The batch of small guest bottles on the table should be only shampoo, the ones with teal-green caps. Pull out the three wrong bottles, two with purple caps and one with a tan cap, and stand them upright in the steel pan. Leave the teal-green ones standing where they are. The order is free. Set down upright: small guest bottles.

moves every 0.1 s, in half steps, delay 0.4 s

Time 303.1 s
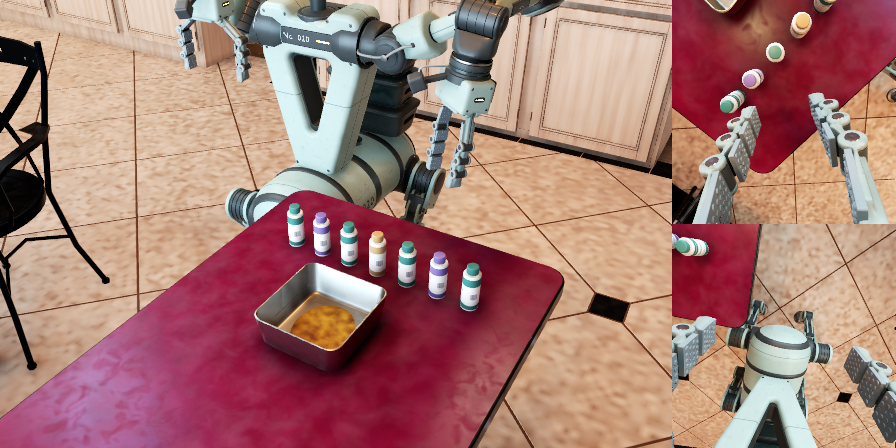C534 R445619552500600500416500554116e400573623 L545641488483598498467496594050e594590565

L498560476495524506500
L497538490495516506500
L498516496
hold
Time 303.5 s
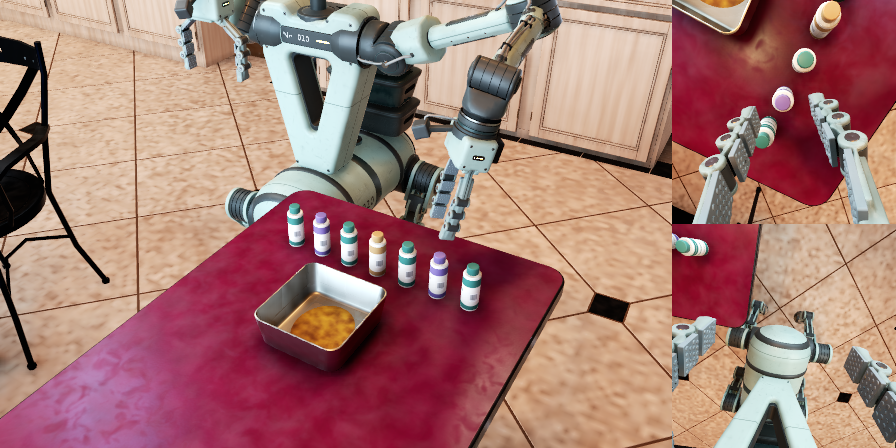C534 R445619552500600500416500554116e399573623 L544658476476597500493498600050e590597555

hold
L499516508
L499534516
L499546512
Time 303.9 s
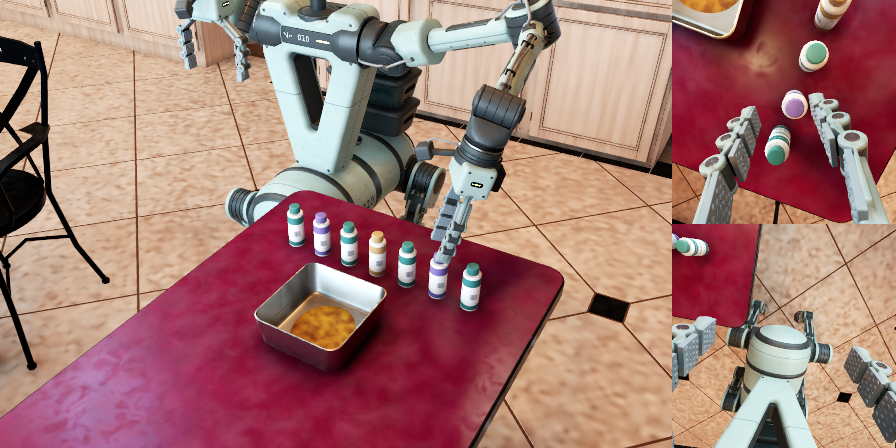C534 R445619553500600500416500554116e399573623 L544663475474596500500500600050e590600554

L498548504500500500473
L500538500
L500522500
L500510500
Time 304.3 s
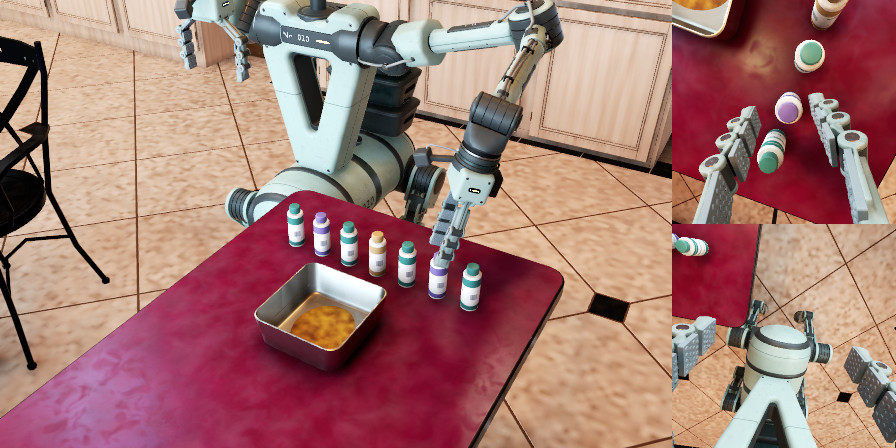C534 R445619553500600500416500554116e400573623 L543669477474596500500500600050e593603555

hold
hold
hold
hold
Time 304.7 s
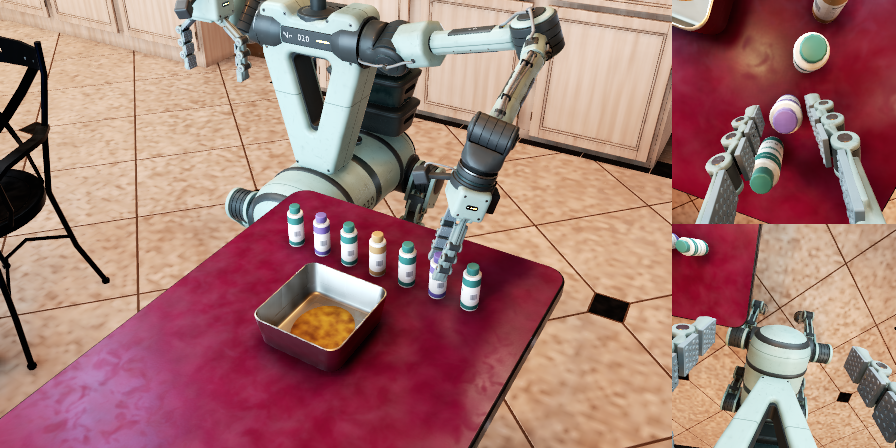C534 R445619553500600500416500554116e400573623 L543675477474597500500500600031e593605554

hold
L500474500e494484501
L496448500500498500500
L482426494500490498500
L467420489502482498500
L442432478500476500500
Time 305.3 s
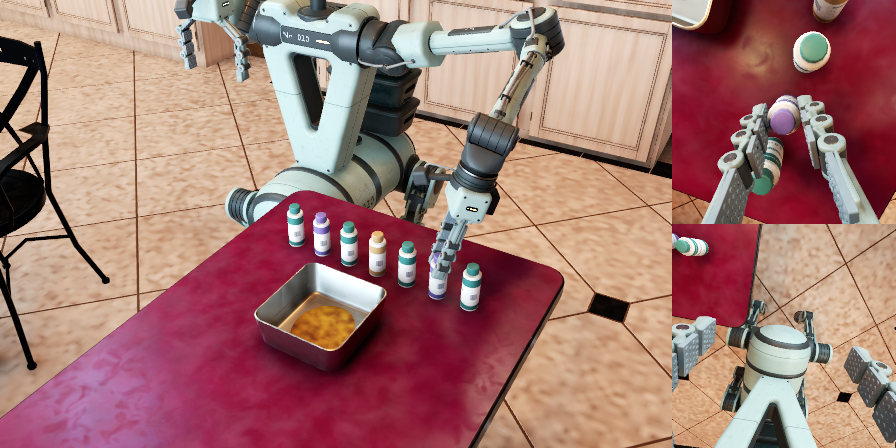C534 R445619552500600500416500554116e400573623 L543675477474597500500500600029e593604555

L422454471500470500500
L413474466500466500500
L407488465498466502500
L407496467498468502500
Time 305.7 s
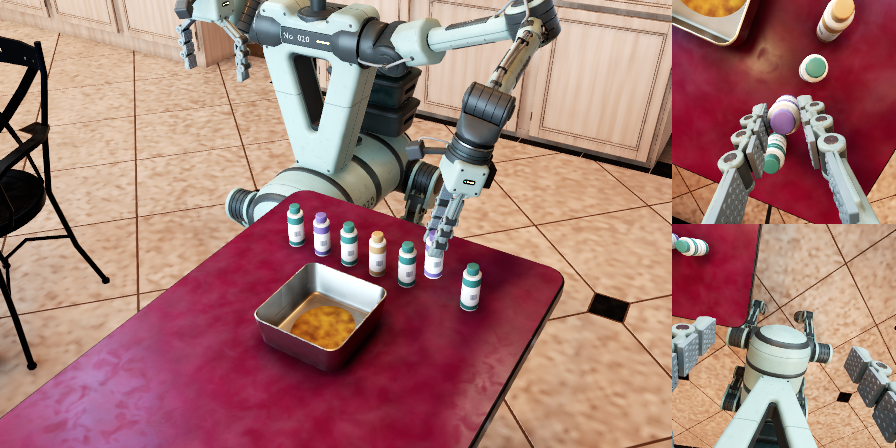C534 R445619552500600500416500554116e400573623 L538658475474597498490500600029e586595553

L407500465498468502500
L407502465498468502500e431502463
L411504468500468500500e437514466
L430508473498474502500e450516471
